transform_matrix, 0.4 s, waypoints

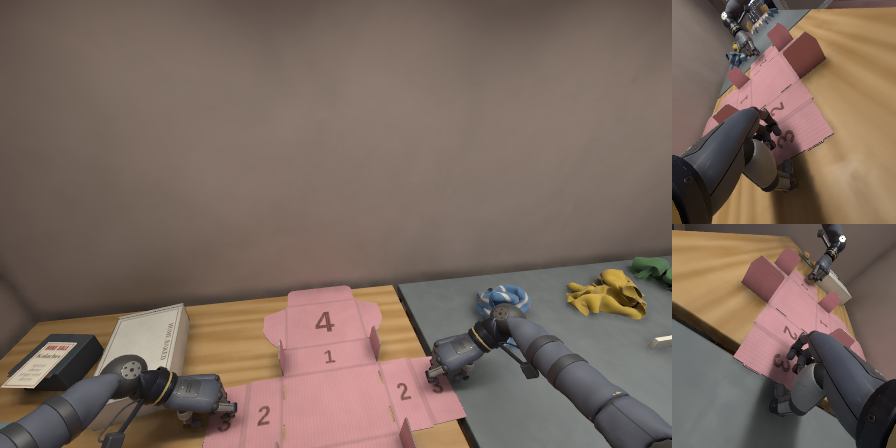R 462 -364 11, 1 11 -99, 5 99 11, 26, tips 16 19 106, 16 75 107, 7 44 75, -10 40 66, -21 39 60. L 487 184 10, 0 -11 -99, 4 99 -11, 26, tips 16 -19 107, 16 -75 107, 6 -44 75, -10 -40 66, -21 -39 60. Base. Head -12 30. Camera 139 -19 687, 85 -18 -50, -21 -98 0
right matrix: -0.999 0.048 0.005 0.462 0.048 0.993 0.107 -0.364 0.000 0.107 -0.994 0.011; gripper: 0.026; thumb: 0.016 0.019 0.106; index: 0.016 0.075 0.107; middle: 0.007 0.044 0.075; ring: -0.010 0.040 0.066; little: -0.021 0.039 0.060
left matrix: -0.999 0.044 -0.004 0.487 0.044 0.993 -0.106 0.184 -0.001 -0.106 -0.994 0.010; gripper: 0.026; thumb: 0.016 -0.019 0.107; index: 0.016 -0.075 0.107; middle: 0.006 -0.044 0.075; ring: -0.010 -0.040 0.066; little: -0.021 -0.039 0.060
base: 0.000 0.000 0.000
head: -0.207 0.519

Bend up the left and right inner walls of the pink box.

right matrix: -0.999 0.048 0.005 0.461 0.049 0.993 0.106 -0.358 0.000 0.107 -0.994 -0.003; gripper: 0.027; middle: 0.007 0.044 0.074; ring: -0.010 0.040 0.065; little: -0.021 0.039 0.059
left matrix: -0.999 0.043 -0.004 0.486 0.044 0.993 -0.106 0.178 -0.001 -0.106 -0.994 -0.004; gripper: 0.027; index: 0.016 -0.075 0.108; middle: 0.006 -0.043 0.074; little: -0.021 -0.039 0.059
base: 0.000 0.000 -0.001
